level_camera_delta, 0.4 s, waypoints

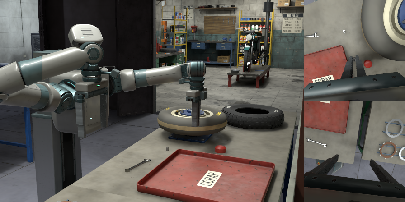R -200 344 1210, 0 100 0, -40 0 -92, 128. L 207 450 1670, 0 100 1, 53 -1 85, 12. Base. Camera 1354, 0 20 98, 100 0 0

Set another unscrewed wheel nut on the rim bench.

R500500500500500500500 L500579493499541500488 B500500500
